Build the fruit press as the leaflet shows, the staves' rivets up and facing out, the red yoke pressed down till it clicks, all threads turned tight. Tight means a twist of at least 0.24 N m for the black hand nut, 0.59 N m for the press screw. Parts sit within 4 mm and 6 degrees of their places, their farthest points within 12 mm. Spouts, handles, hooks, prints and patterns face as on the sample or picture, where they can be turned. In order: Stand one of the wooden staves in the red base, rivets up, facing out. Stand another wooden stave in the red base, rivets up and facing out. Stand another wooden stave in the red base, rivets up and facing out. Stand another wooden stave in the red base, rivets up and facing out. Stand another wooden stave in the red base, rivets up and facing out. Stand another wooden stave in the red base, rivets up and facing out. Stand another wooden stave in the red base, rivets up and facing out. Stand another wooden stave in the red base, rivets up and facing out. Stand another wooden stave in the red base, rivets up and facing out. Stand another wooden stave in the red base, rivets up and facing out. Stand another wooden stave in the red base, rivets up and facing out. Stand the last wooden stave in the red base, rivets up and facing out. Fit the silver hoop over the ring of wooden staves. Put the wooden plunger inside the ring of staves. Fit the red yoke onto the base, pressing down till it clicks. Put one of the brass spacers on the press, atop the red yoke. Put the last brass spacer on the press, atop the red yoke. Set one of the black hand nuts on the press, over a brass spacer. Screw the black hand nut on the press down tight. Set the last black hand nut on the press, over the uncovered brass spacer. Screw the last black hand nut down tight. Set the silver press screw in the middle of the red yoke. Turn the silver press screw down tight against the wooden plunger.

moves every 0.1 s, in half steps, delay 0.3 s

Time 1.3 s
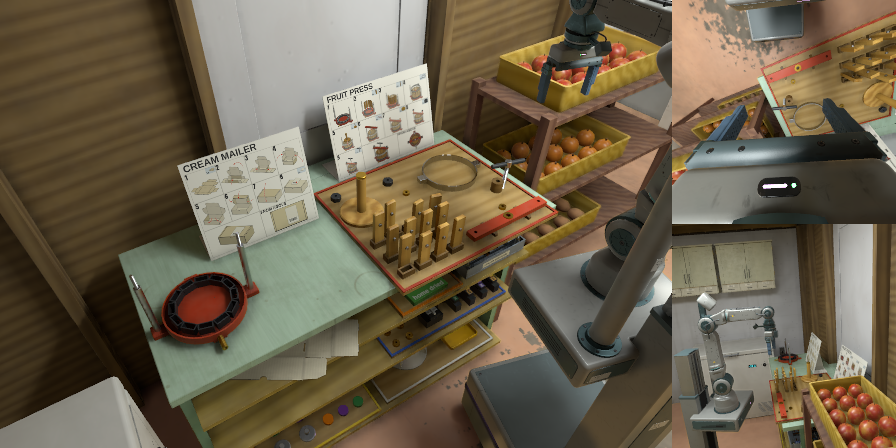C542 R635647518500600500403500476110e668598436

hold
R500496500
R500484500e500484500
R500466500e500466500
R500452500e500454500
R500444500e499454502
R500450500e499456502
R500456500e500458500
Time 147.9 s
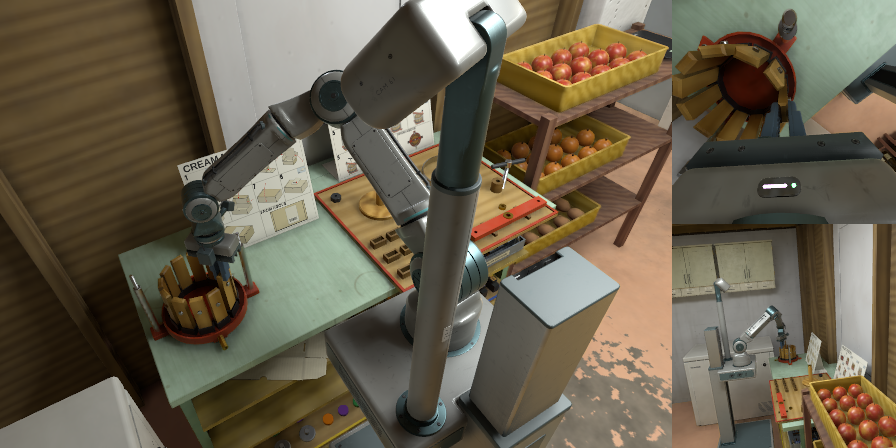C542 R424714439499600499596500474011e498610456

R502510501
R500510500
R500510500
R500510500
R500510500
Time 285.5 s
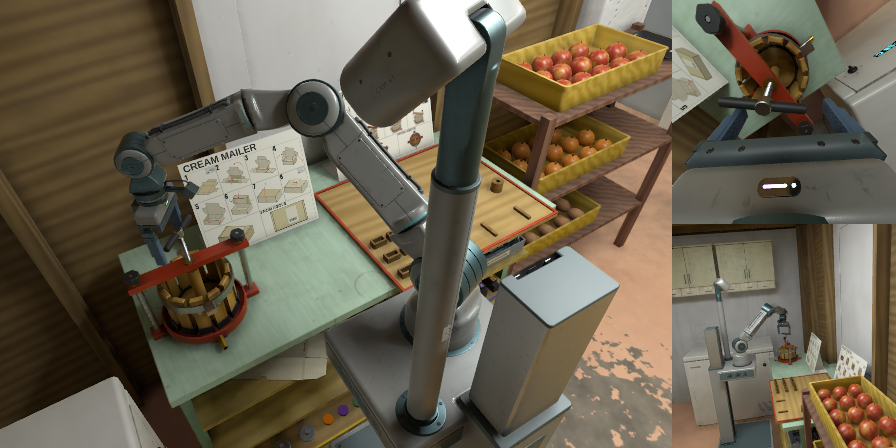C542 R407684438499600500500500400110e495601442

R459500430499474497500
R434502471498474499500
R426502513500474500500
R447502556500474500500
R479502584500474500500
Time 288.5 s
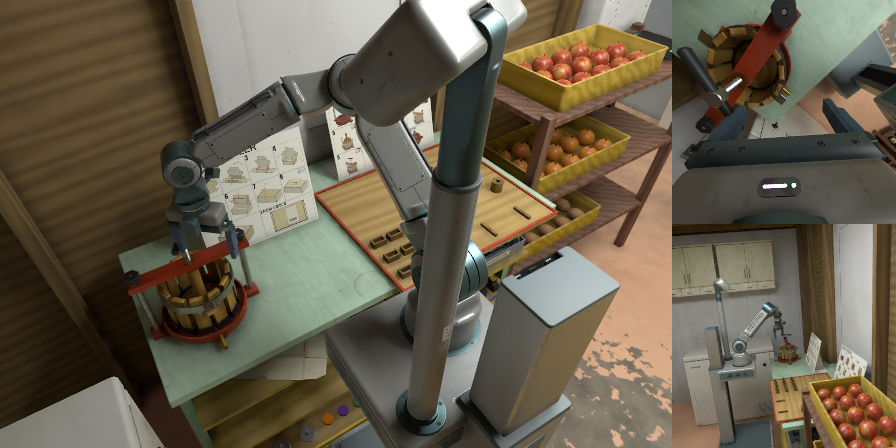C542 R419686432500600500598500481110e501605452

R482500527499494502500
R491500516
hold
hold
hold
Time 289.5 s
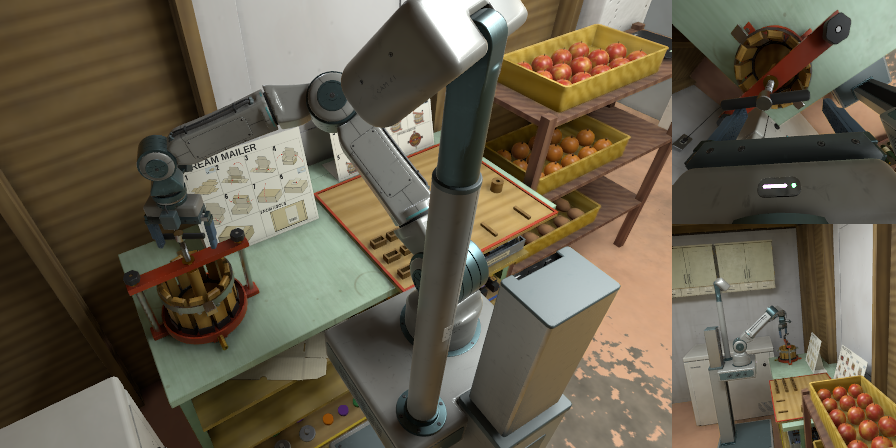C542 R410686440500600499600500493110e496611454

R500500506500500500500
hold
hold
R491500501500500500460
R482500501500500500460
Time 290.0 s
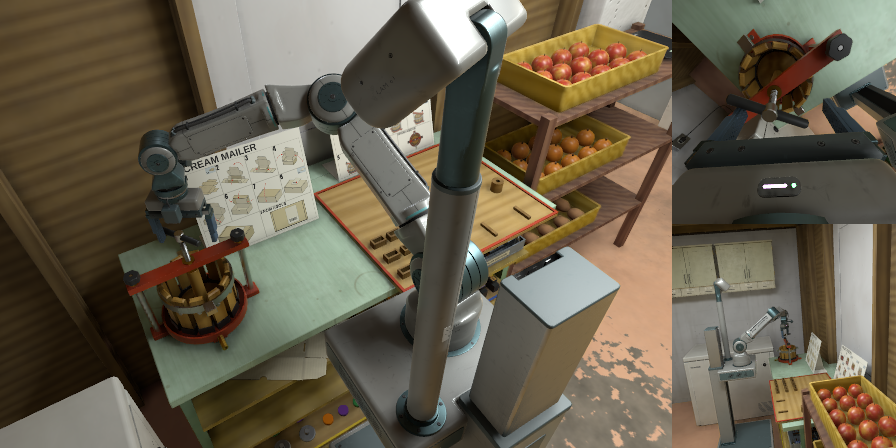C542 R409686444500600499600500496110e496613456

R478500502500500500464
R482500501
R487498499
hold
hold
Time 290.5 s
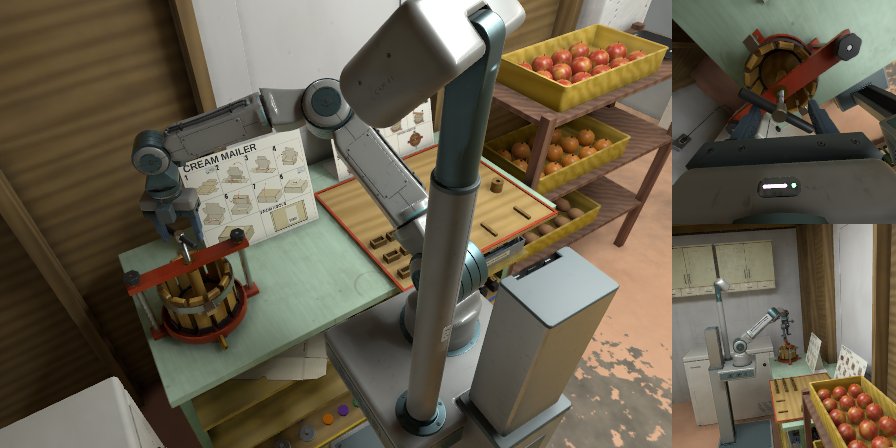C542 R406687445500600499600500496068e493615456

hold
hold
hold
R500500500500516500500
R500500500500530500500
R500500500500538500500
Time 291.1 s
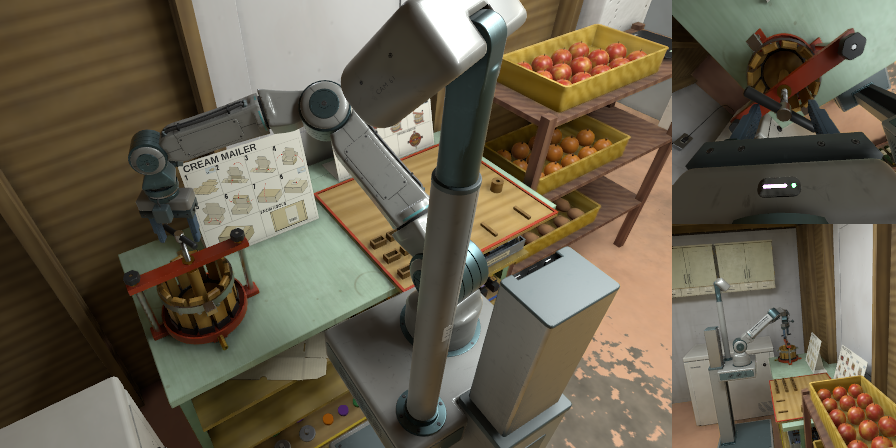C542 R405686445500600499600500496068e492616455

R500500500500538500500
R500500500500538500500
R500498500500538500500
R500498500500538500500
R501498498500538500500
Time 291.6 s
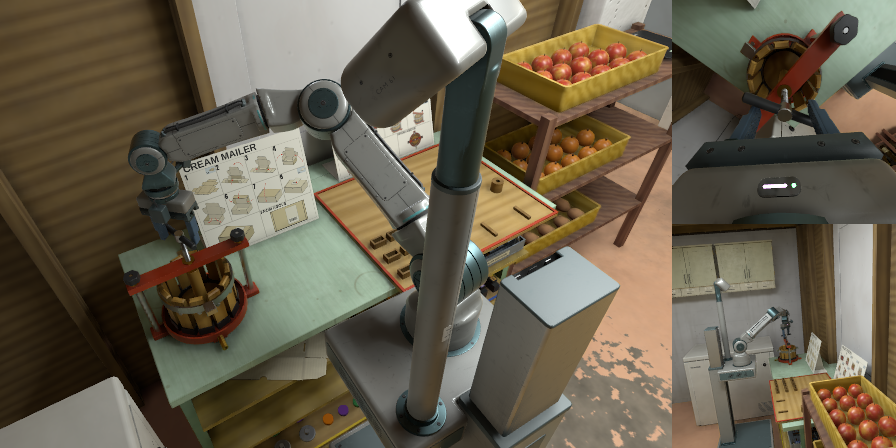C542 R405687445500600499595500469068e491614453

R501500498500538500500
R500500500500538500500e500496496
R500500500500538500500
R500500500500538500500
R500500500500538500500
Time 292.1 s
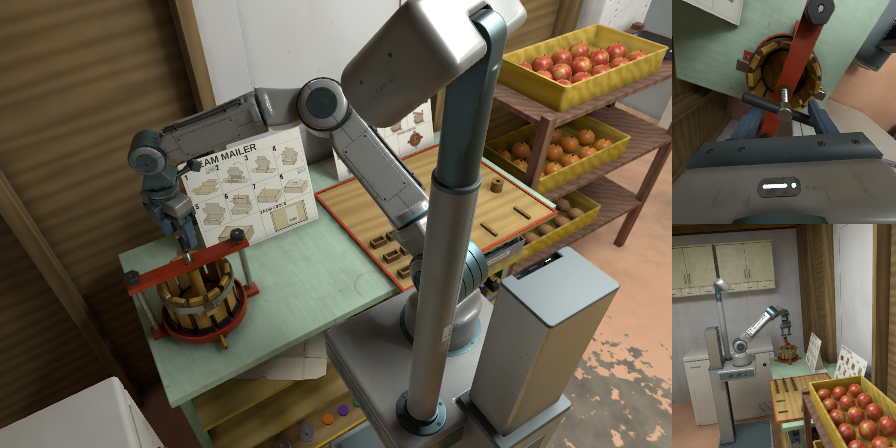C542 R405686445500600500581500441068e491611451

R500500500500538500500
R500500500500538500500
R500500500500538500500
R500500500500538500500
R500500500500540500500
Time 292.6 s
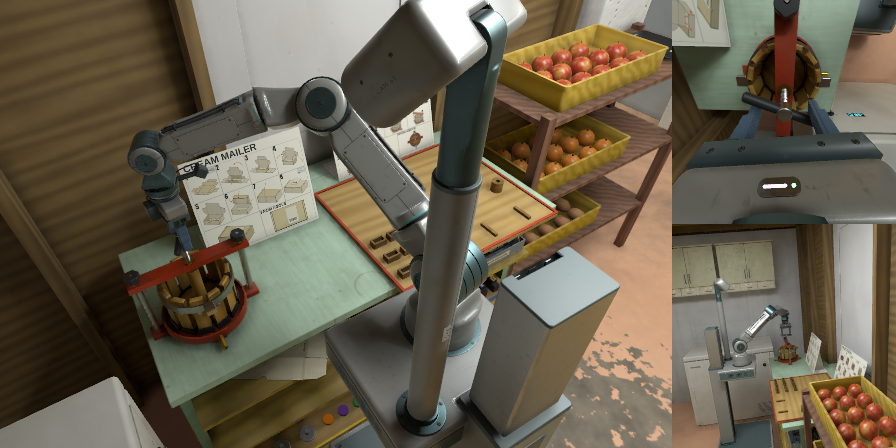C542 R405687445500600500553500415068e491609448

R500498500500540500500
R500498500500538500500e500498496
R500498500500538500500
R500498500500540500500
R500498500500540500500
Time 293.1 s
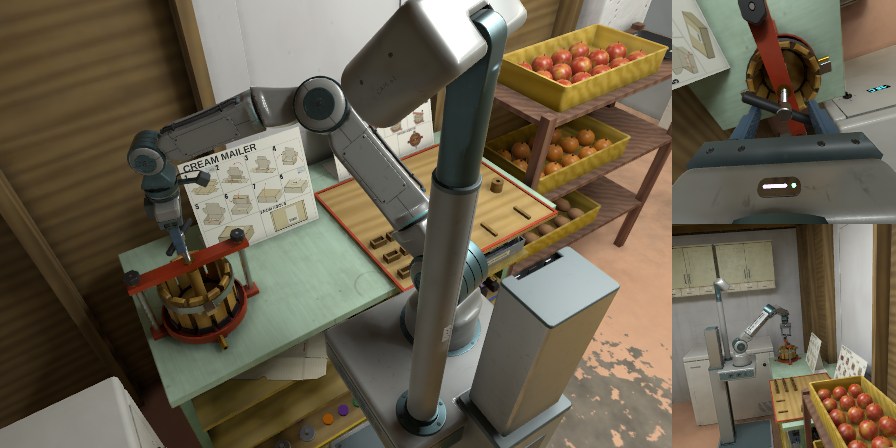C542 R405687445500600500521500402068e491608446

R500498500500540500500
R500498500500532500500
R500500500500498500500
hold
hold
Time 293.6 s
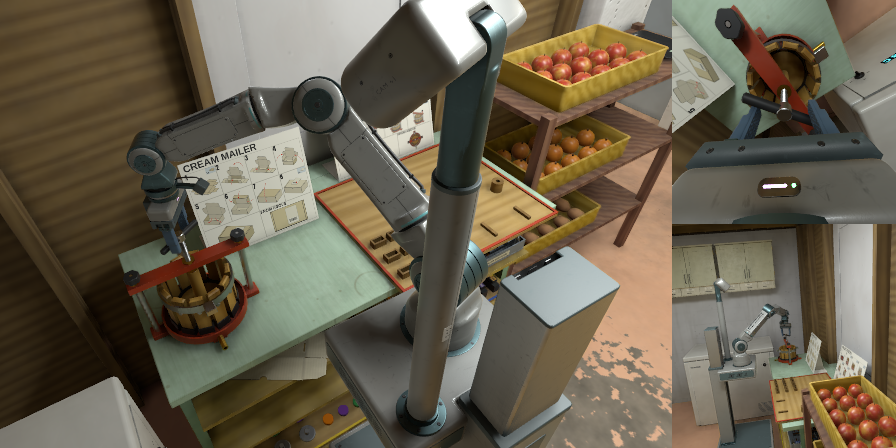C542 R405687444500600500497500400068e491607444

hold
hold
R500500500500490500500
R500496500500478500500
R500482500500482500500
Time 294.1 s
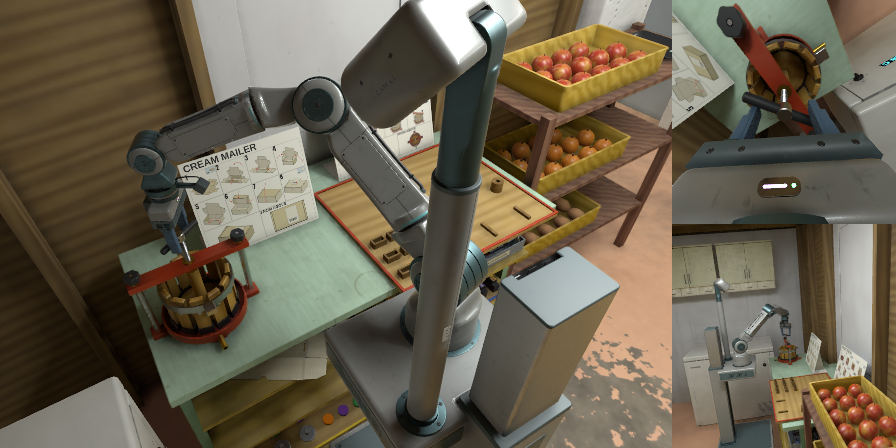C542 R405687445500600500500500400068e491607444

R502464501
R503442499
R508426497
R521420491
R539424488500500500540
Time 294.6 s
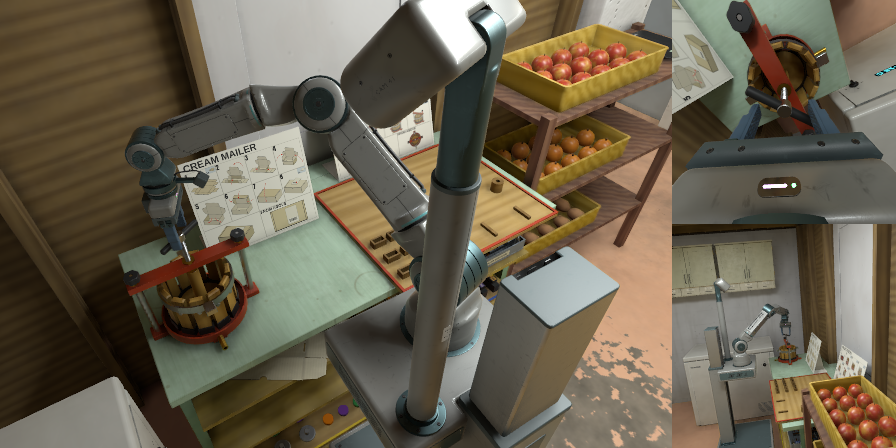C542 R405682445500600500510500401068e492605444

R561436482500500500540e560450485
R574448476500500500529e572446482
R580464474e574446476
R577476475e570452470
R560486481
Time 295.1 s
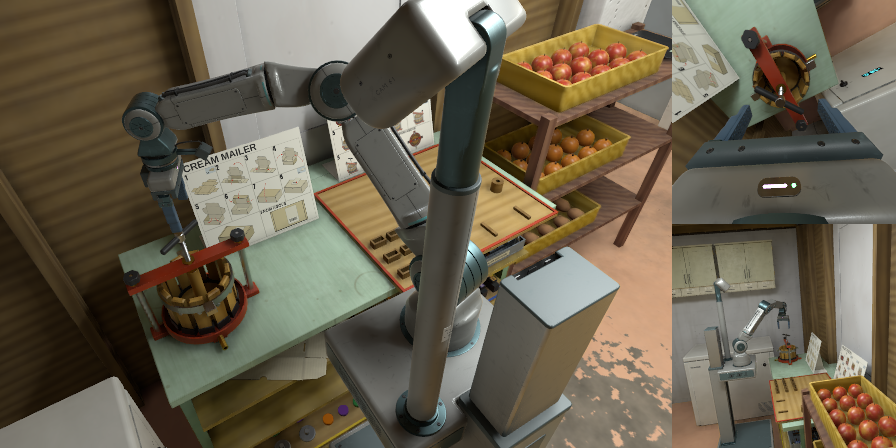C542 R414663441499600500510500401108e505594439

R539494488
R517498494
hold
hold
hold
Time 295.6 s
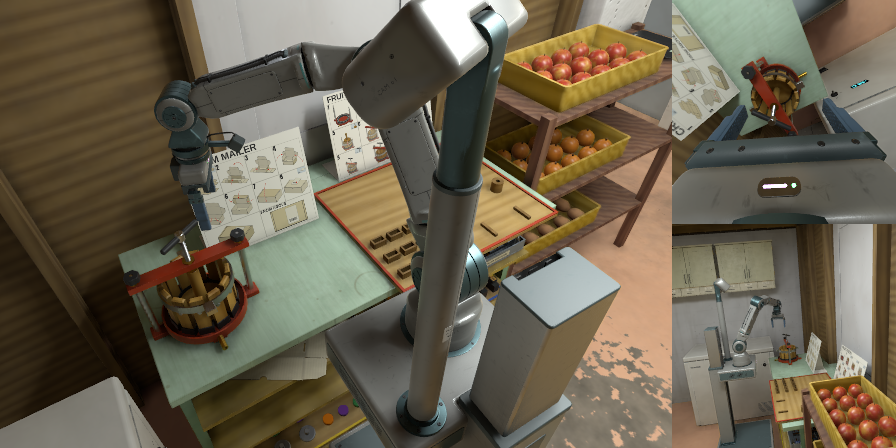C542 R429658436499600500510500401109e517586433

hold
hold
hold
hold
hold
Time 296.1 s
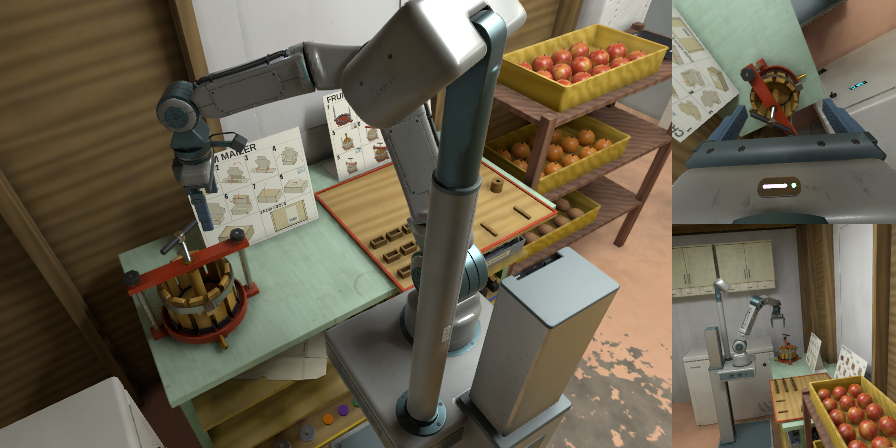C542 R430658436499600500510500401109e517586433

hold
hold
hold
hold
hold
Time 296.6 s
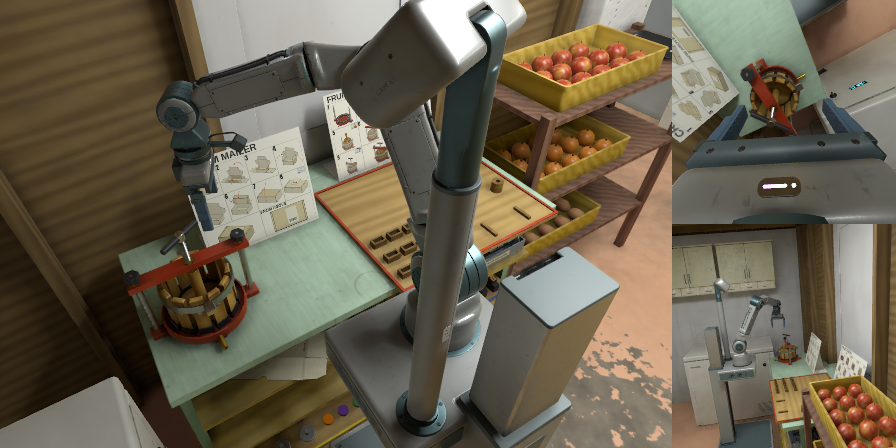C542 R430658436499600500510500401109e517586433

done
